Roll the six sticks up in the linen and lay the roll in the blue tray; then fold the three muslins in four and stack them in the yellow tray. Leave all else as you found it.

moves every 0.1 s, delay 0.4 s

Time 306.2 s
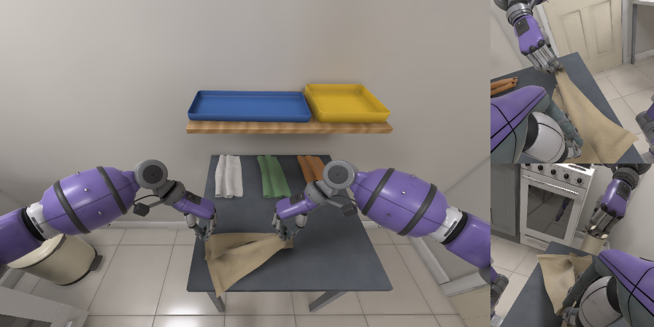C545 R529627310500596471401503510000t515544622i521556625m505554624r487551622e600571270 L470627310500595470401497490000t514455624i521447626m503450625r487449622e397569271 E500545

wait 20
L501501500
L503504496502498500500t502491496i499506497m501502498r500499500
L505508491504496501500t501497498i500504498m500500499r500498500
L507513484506494502500t501508500i500495500m500492500r500492500
L510517481507493502500t501506501i500499500m500496501r500496500
L512519478508492501500t500510501i500494500m500492501r500493500
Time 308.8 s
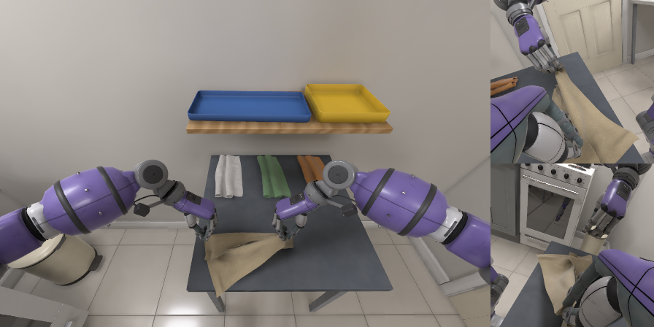C545 R529627310500596471401503510000t515544622i521556625m505554624r487551622e600571270 L470628310500596471401497490000t514455624i521447626m503450625r487449622e397569271 E500545

L513518478508492501500t500505500i500497500m500497500r500497500
L512519478508492501500t500508500i500492500m500493500r500492500
L512519479508492501500t500502500i500498500m500498500r500498500
L512519481507492501500t500506500i500494500m500494500r500494500
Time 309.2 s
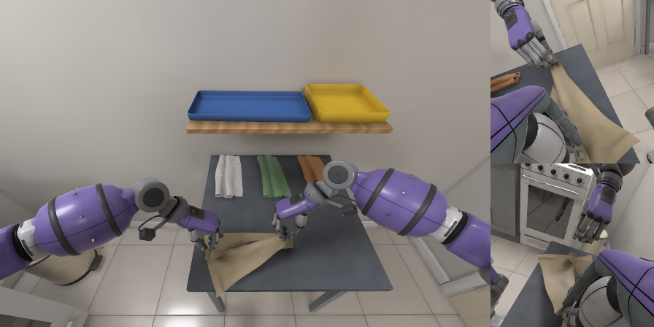C545 R529627310500596471401503510000t515544622i521556625m505554624r487551622e600571270 L473634304500598479402496481002t515461624i521444625m504444625r487444622e395570266 E500545

L511519482507492501500t500503500i500498500m500498500r500498500
L510519484506492501500t500508500i500493500m500493500r500493500
L509517486505492500500t500503500i500498500m500498500r500498500
L506514490504494500500t500507500i500493500m500493500r500494500
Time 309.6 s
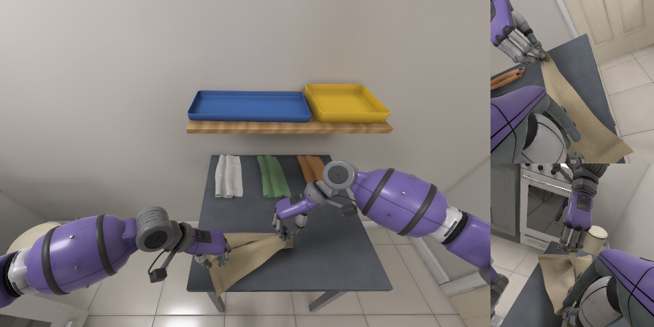C545 R529627310500596471401503510000t515544622i521556625m505554624r487551622e600571270 L478640297500599489405497470015t515468624i521438625m504438625r487437622e393574259 E500545

L504510494503496500500
L501507498i500496500r500496500
L500506499
L500506500
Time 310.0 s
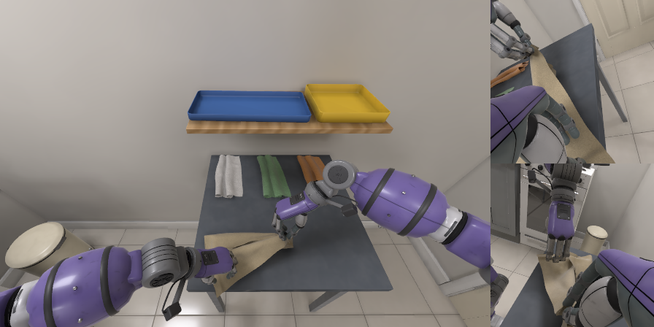C545 R529627310500596471401503510000t515544622i521556625m505554624r487551622e600571270 L483649289500600498409499458026t515474624i521433625m504433625r487432622e395581251 E500545

L500506500
L500505500
L500503500
hold
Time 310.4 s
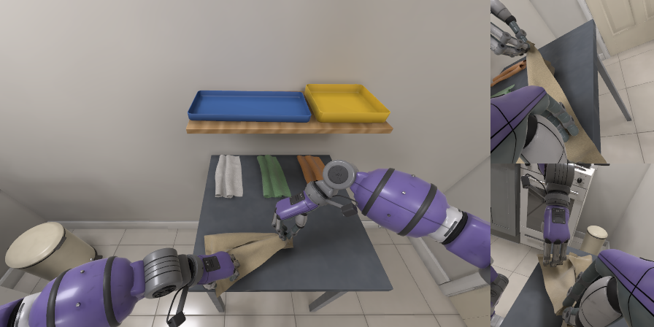C545 R529627310500596471401503510000t515544622i521556625m505554624r487551622e600571270 L483652288500600500410500456035t515478624i521428625m504428625r487428622e396583248 E500545

hold
L500501500t500497500i500501500r500504500
L501501500t501491498i500504499m501502499r500506500
L502501501t501485497i500508499m501504499
Lt501485496i500508498m500505499
R500500500 L501501501t501489498i500506499m500504500r500502500
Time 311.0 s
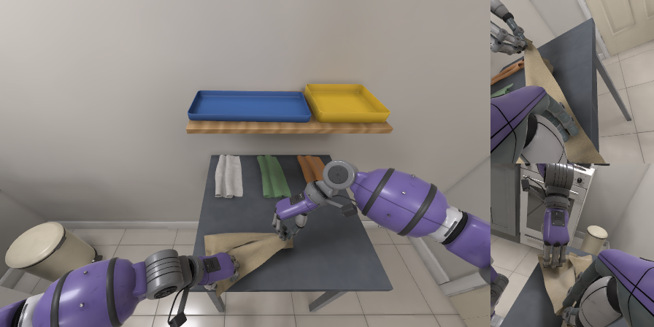C545 R529627310500596471401503510000t515544622i521556625m505554624r487551622e600571270 L483653289500600500410500456035t515478624i521429625m504428625r487428622e397584248 E500545

L502501501t501493498i500505499m500504499r500503500
L502500501i500504500m500504500r500503500
L502500501t500497500i500504500m500504500r500503500
L502500501t500497500r500503500
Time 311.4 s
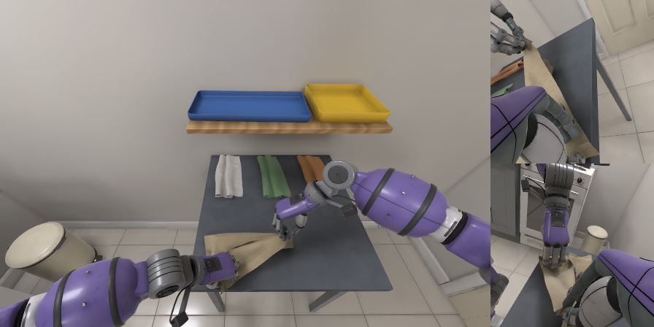C545 R529627310500596471401503510000t515544622i521556625m505554624r487551622e600571270 L484653289500600500410500456020t516467622i521434624m504431624r487433622e397584248 E500545

L502500501t500497500i500503500m500503500r500504500
L502500501t500496499i500503499m500503499r500504500
L502500501t500496499i499504499m500503500r500503500
L502500501t500496499m500503500r500502500
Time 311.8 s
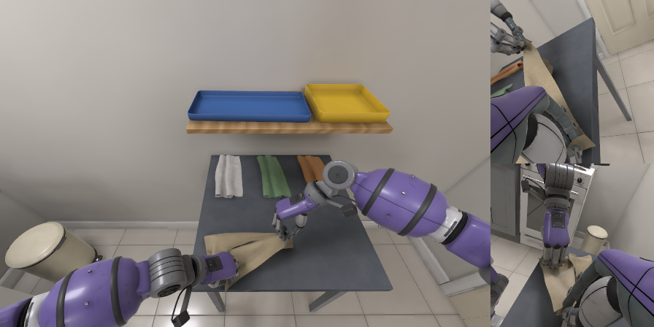C545 R528627310500596471401503510000t515544622i521556625m505554624r487551622e600571270 L485654289500600500410500456004t517458620i521441623m504437624r487437622e398585249 E500545

Lt500496499i500505499r500502500
L501500501t500495499m500502500r500502500
L502500501t500494498i500506498r500502500
Lm500502500r500502500
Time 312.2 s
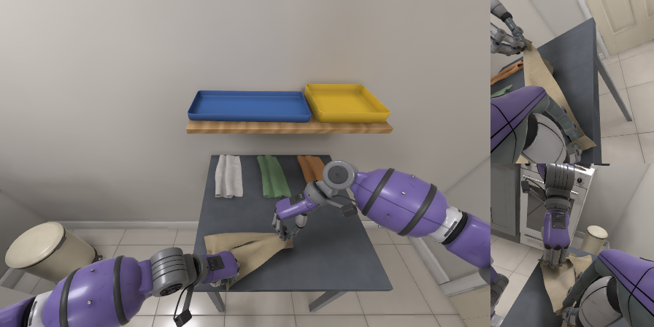C545 R529627310500596471401503510000t515544622i521556625m505554624r487551622e600571270 L486654290500600500410500456000t516456620i521443623m504440623r487441622e399585249 E500545

L502501501t500494498i499507498
hold
Lt501493498m500501500r500501500
Li500508498m500502500
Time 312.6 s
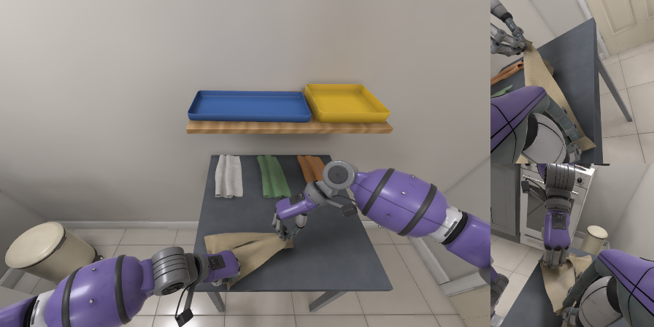C545 R529627310500596471401503510000t515544622i521556625m505554624r487551622e600571270 L486654290500600500410500456000t516456621i521443624m504443624r487443622e399586249 E500545

Lt501492497m500502499r500501500
Lm500502499r500501500
Lt501491497i499508497m500502499r500502500
L499501500e499497503
L498498500500501500500
L496495502499503500500i500509497
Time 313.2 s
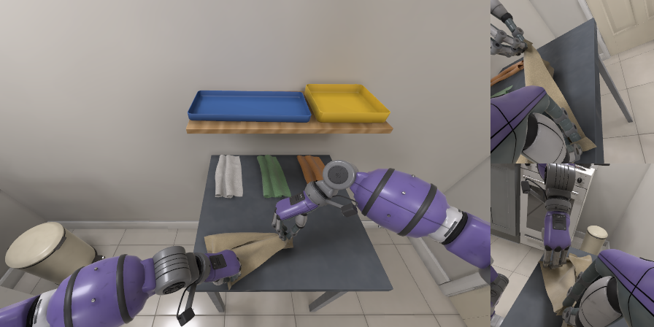C545 R529627310500596471401503510000t515544622i521556625m505554624r487551622e600571270 L487653290500600500410500456000t516456622i521443625m504445624r487446622e400586250 E500545

L494490503498505500500
L492486504498506500500
L491485504498506500500m500502500
L491485505497506500500
L492485505497506500500t501490496r500501500
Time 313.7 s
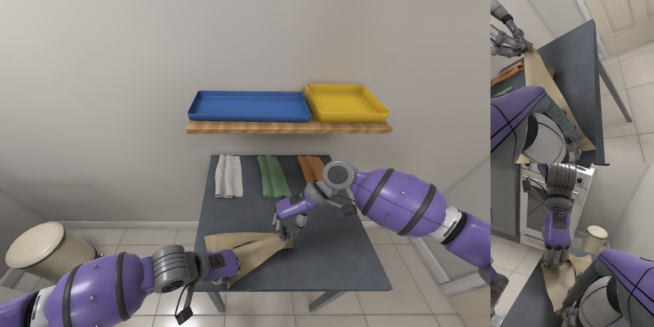C545 R529627310500596471401503510000t515544622i521556625m505554624r487551622e600571270 L486653290500600500410500457000t516456622i520443625m504446624r487448622e399584251 E500545

L492486507497506500500i499510496m500502499
L493487509496505499500
L492488511495505499500
L493487511495505499500
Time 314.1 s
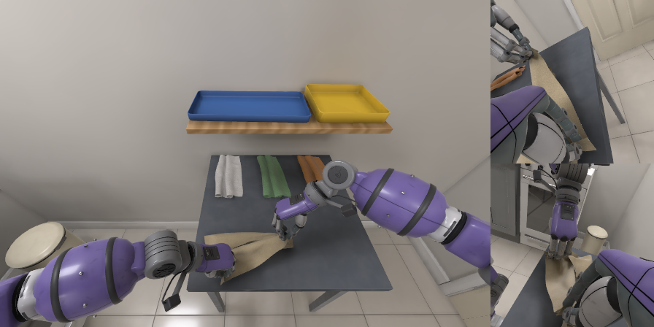C545 R529627310500596471401503510000t515544622i521556625m505554624r487551622e600571270 L482647292500600496406499465000t516456622i521443625m504446624r487448622e395578256 E500545

L493487512495505500500
L493488512495505500500
L494488512495505499500
L495489512495505499500
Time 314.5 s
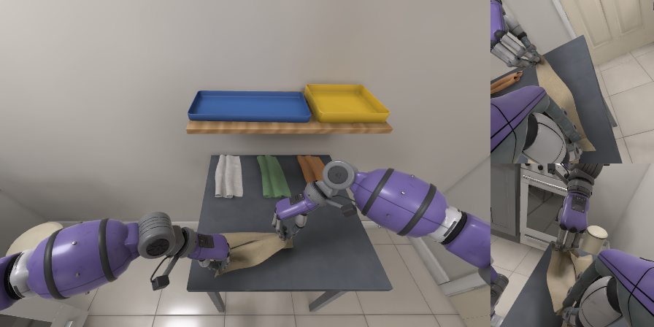C545 R529627310500596471401503510000t515544622i521556625m505554624r487551622e600571270 L480642295500600492404498472000t516456622i521443625m504447624r487449622e393573260 E500545

L496490513495504499500
L497492514495503499500
L497493514495503500500
L497493514495503500500
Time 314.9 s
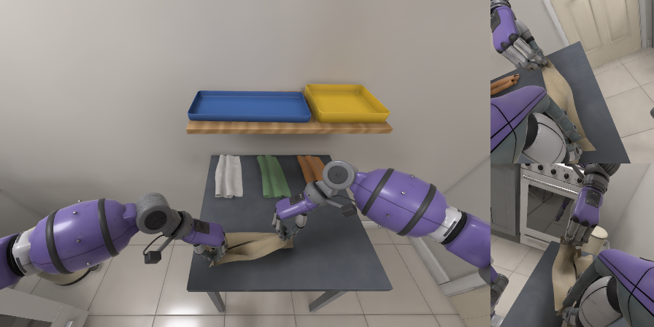C545 R529627310500596471401503510000t515544622i521556625m505554624r487551622e600571270 L476636300500599484402497480000t516456622i520443625m504447624r487449622e393570264 E500545

L497493514495503500500
L498494512496502499500
L499496508497502500500
L499498504498501500500
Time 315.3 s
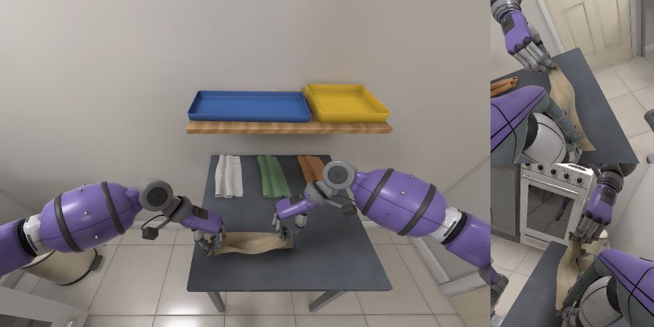C545 R529627310500596471401503510000t515544622i521556625m505554624r487551622e600571270 L475632305500597477401497486000t516456622i520443625m504447624r487449622e396569269 E500545

hold
hold
L500500500
hold
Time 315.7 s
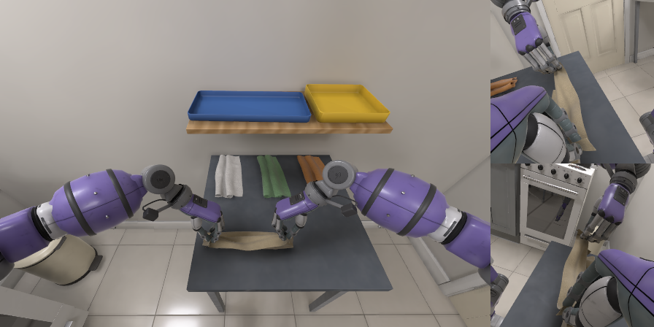C545 R528627310500596471401503510000t515544622i521556625m505554624r487551622e600571270 L474630310500596471401497490000t516456622i520443625m504447624r487449622e399569273 E500545

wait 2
R500500504500501500500 L500500504500499500500
R500501508 L499501508
R499501513500502499500 L499501513500498501500
R499502516500503499500 L499501517500497501500
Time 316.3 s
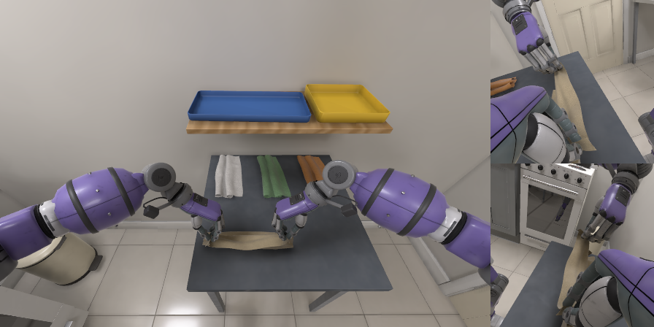C545 R529627310500596471401503510000t515544622i521556625m505554624r487551622e600571270 L474630310500596470401497490000t516456622i520443625m504447624r487449622e399569273 E500545

R499502518500504499500 L499502519500496501500
R499503517500504499500 L499503518500496501500
R499504517500503498500 L499505517500496502500
R499506517499503499500 L499507516500497502500
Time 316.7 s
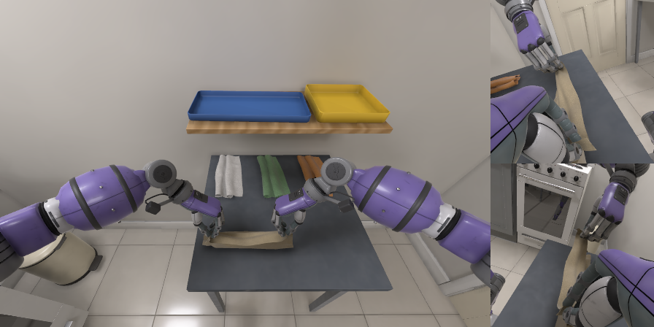C545 R528628314500596471401504512000t515544622i521556625m505554624r487551622e599571271 L474630314500595470401496487000t516456622i520443625m504447624r487449622e401569275 E500545

R499508516499503499500 L499509515499497501500
R499509516499503499500 L499510515498497501500
R499509515499503499500 L499510515498497501500
R499510515499503499500 L499510515499497501500
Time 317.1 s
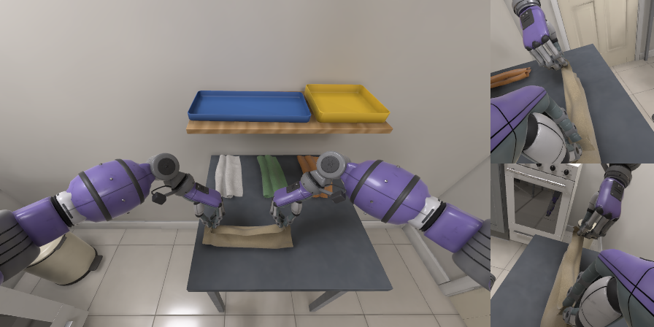C545 R528629321500595470402506517000t515544622i521556625m505554624r487551622e595572275 L473631322500595470402494482000t516456622i520443625m504447624r487449622e404570278 E500545

R499511513498502499500 L500512513498498501500
R500512511497502499500 L500513511497499501500t501490496
R500513510497501499500 L500514509496499501500
R500513509497501499500 L500513509496499500500
